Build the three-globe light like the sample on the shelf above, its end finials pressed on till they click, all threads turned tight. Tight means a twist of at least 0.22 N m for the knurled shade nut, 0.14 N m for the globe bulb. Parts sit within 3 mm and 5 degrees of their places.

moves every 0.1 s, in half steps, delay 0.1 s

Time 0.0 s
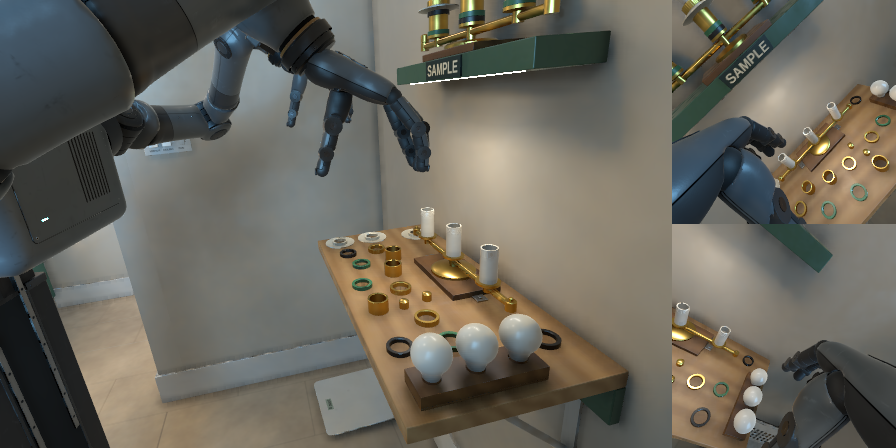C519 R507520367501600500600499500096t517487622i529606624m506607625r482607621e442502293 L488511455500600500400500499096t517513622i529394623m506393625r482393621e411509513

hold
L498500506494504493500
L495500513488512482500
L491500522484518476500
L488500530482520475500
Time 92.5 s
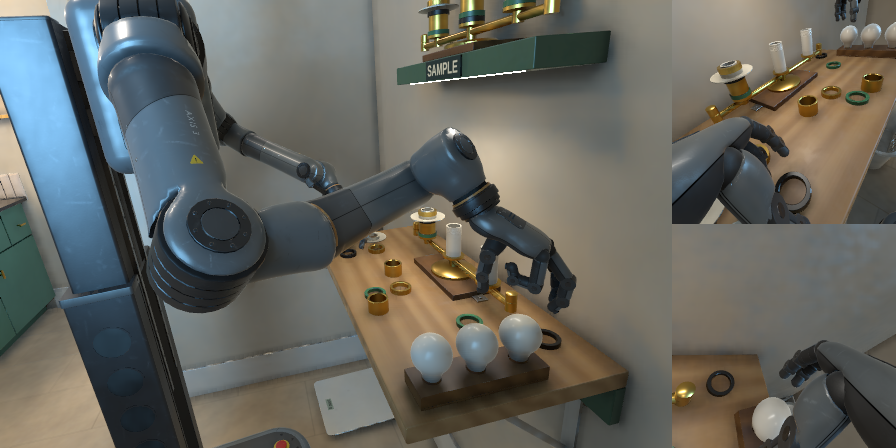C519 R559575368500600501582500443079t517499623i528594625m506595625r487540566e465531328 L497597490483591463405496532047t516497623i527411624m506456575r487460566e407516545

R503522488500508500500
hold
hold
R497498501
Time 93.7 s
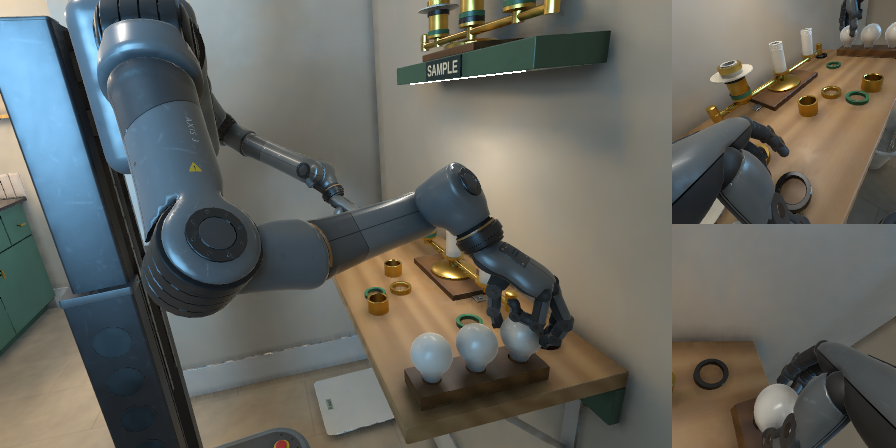C519 R559585366501600501579500439049t516514623i526579625m506579625r487540566e464533330 L497597490483592463405496532047t516497623i527411624m506456575r487460566e406516545

R498512499499500502500t501509499i500499499m500497499r500500499
R501506498t502515499i500496499m500494499r500500497
Rt502516499i500494500m500493499
Rt501515499r500500497
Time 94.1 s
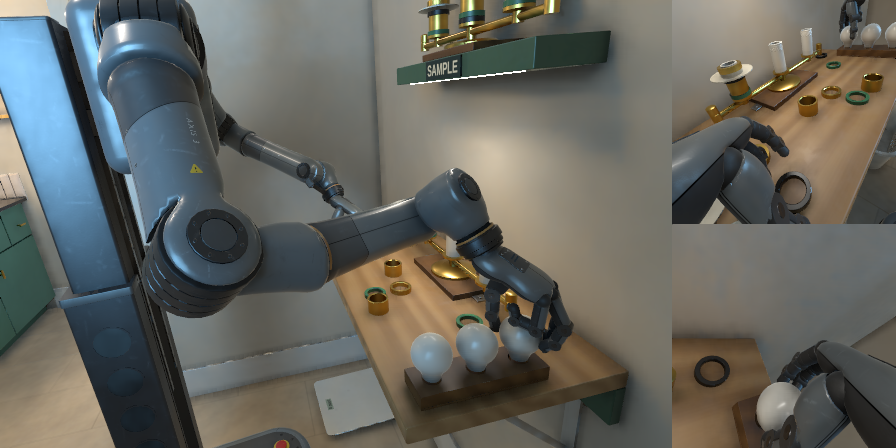C519 R559587366500600500579500439051t517512623i527580624m506580625r487540564e464534330 L497597490483591463405496532047t516497623i527411624m506456575r487460566e406516545

Rm500492499r500500497
hold
Rm500492498r500500497
R500500500
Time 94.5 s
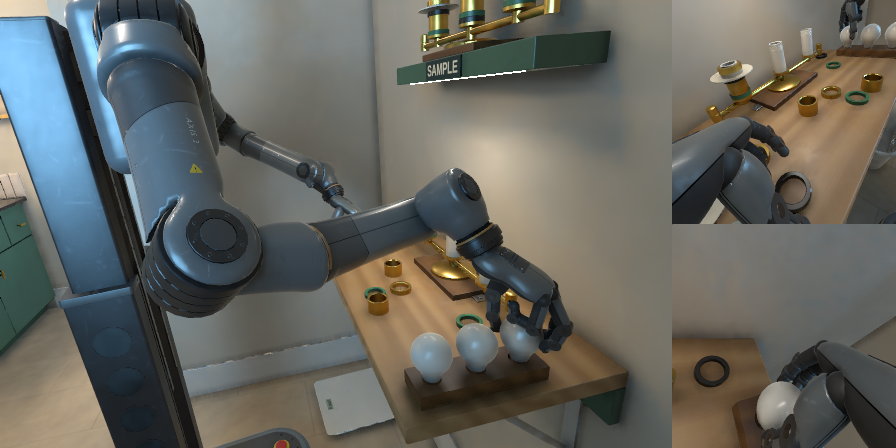C519 R559586366500600500579500439051t517513623i527580625m506580625r487540561e464534330 L497597490483591463405496532047t516497623i527411624m506456575r487460566e406516545

R500494500r500501497
R500484500
R501474498
R501464498r500501498
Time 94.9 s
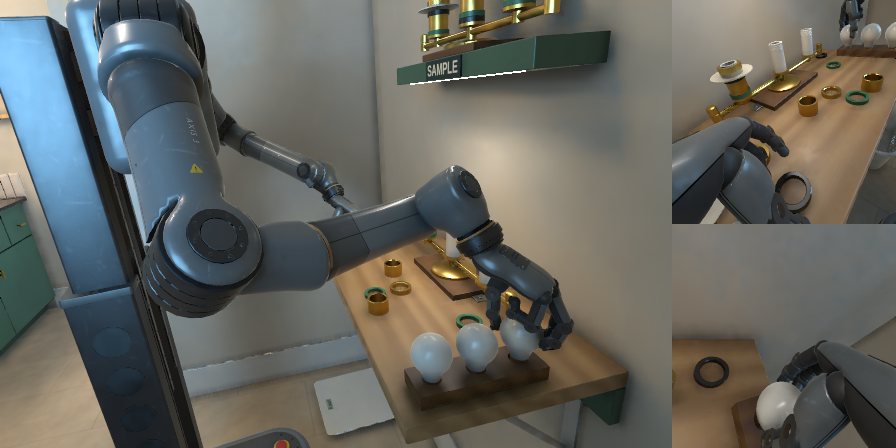C519 R559585366500600500579500439051t517513624i527580625m506580625r487541558e464534330 L497597490483591463405496532047t516497623i527411624m506456575r487460566e406516545

R498456504500498500500
R492450529500488500500e510486491
R487448557500478500500
R482454579500472500500
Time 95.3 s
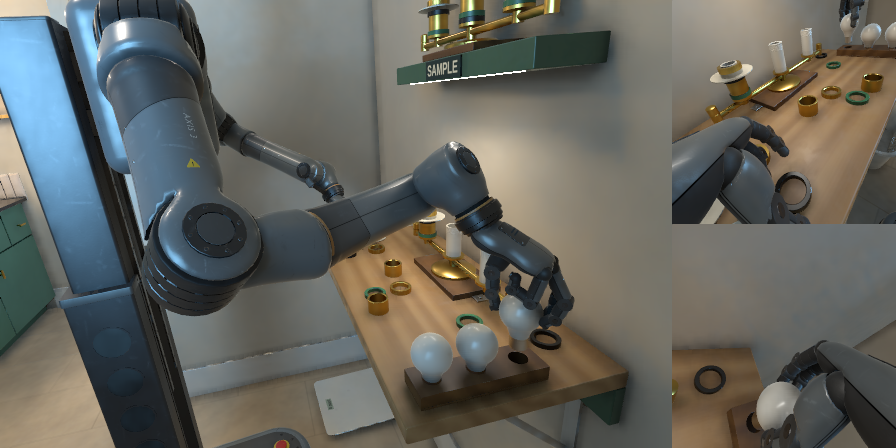C519 R558574371500600500583500444051t517513624i527580625m506580625r487542556e466531329 L497597490483592463405496532047t516497623i527411624m506456575r487460566e407516545

R478462595500470500500
R479466602500470500500
R479470602500472500500e536506528
R479472602500472500500e539504531
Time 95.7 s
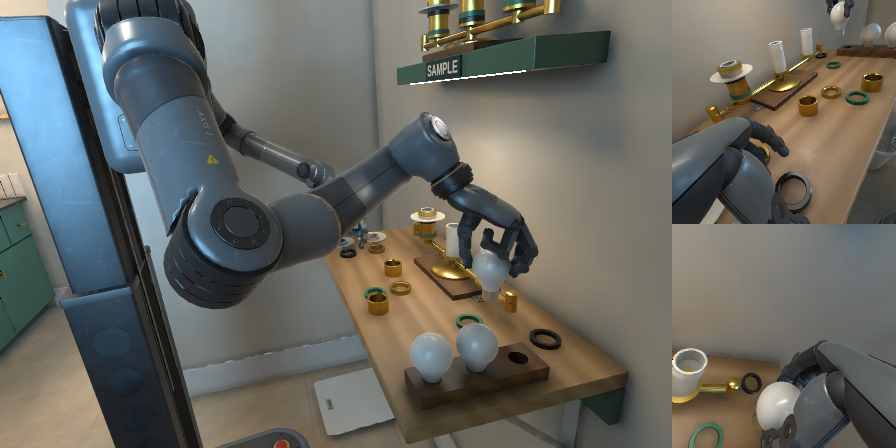C519 R554567389500600500592500461051t517513624i527580625m506580625r487542556e470532332 L497597490483592463405496532047t516497623i527411624m506456575r487460566e407516545

R479474602502472501500e538506538
R480474604502470501500
R480478604500470500500
R482480605500470500500
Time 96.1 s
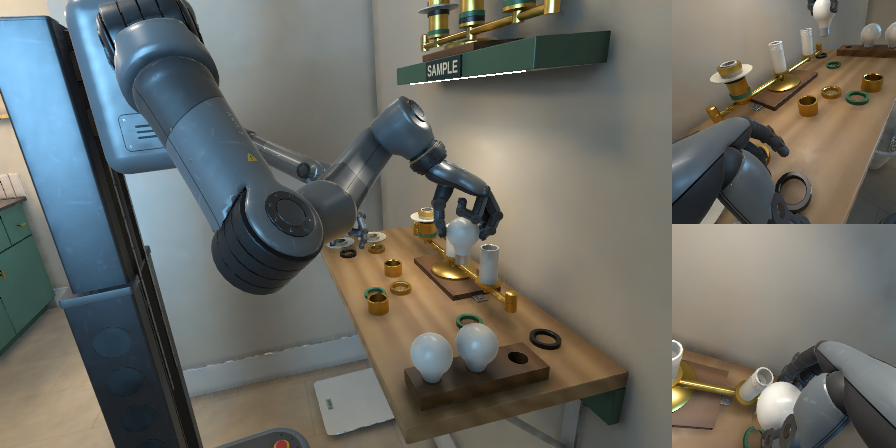C519 R550561412500600500598500482051t517513624i527580625m506580625r487542556e479534340 L497597490483592463405496532047t516497623i527411624m506456575r487460566e407516545

R485480604502472501500
R485480604502472501500e538498559
R485482604502472501500e540492560
R487482605502470501500
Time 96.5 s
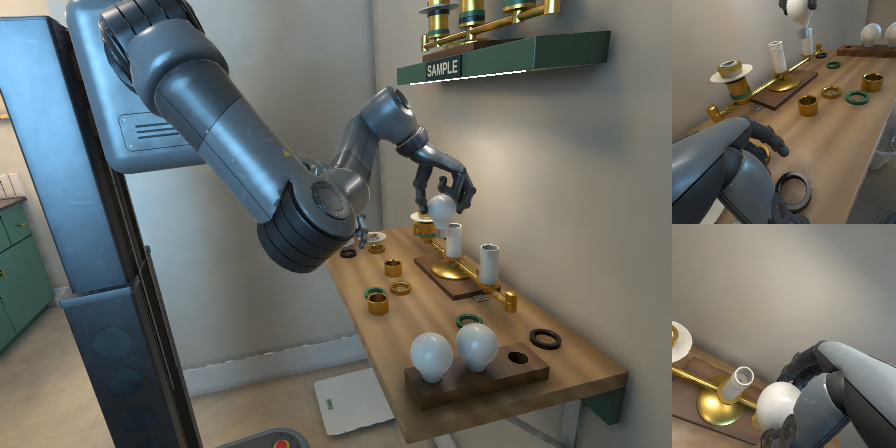C519 R547556438500600500600500507051t517513624i527580625m506580625r487542556e490534357 L497597490483592463405496532047t516497623i527411624m506456575r487460566e407516545

R490484606503470499500
R495486606501472498500
R500490604500472500500
R508494594502472501500
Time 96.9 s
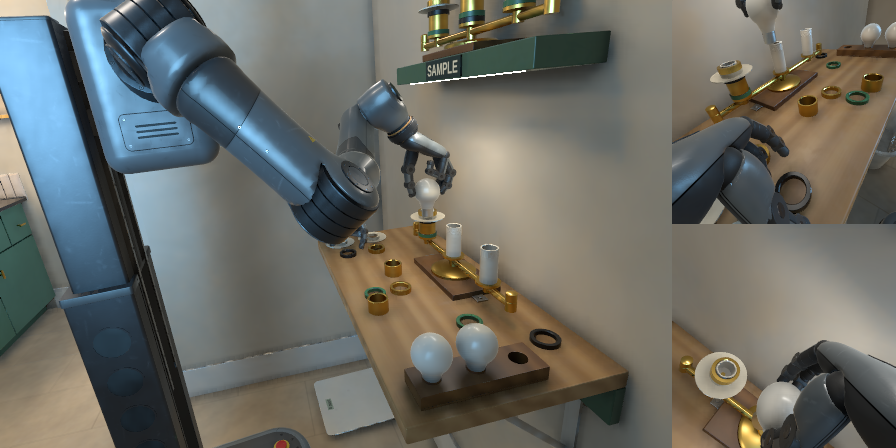C519 R545553462500600499596500529051t517513624i527580625m506580625r487542556e497531373 L497597490483592463405496532047t516497623i527411624m506456575r487460566e407516545

R515498582502472501500
R524502558503472499500e523476529
R527506533503474499500 Le503494503
R519506512503484499500
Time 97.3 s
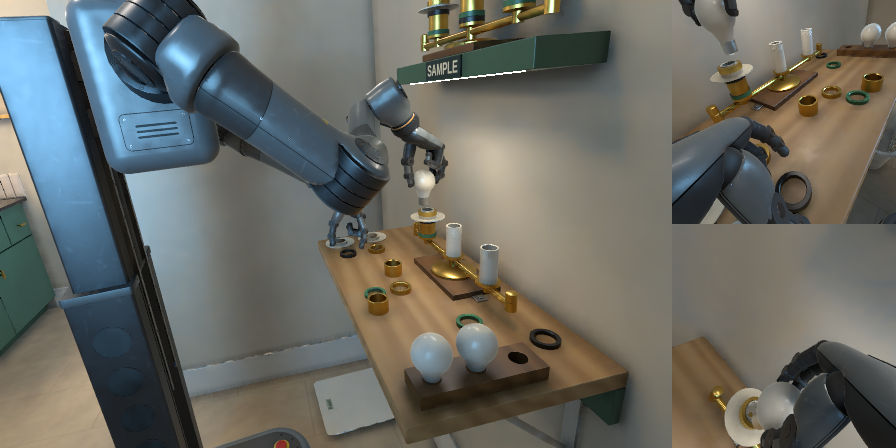C519 R548553477500600500589500547051t517513624i527580625m506580625r487542556e501527381 L497597491483591463405496532047t516497623i527411624m506456575r487460566e406516545

R508502501
hold
R501500498500500500500
hold
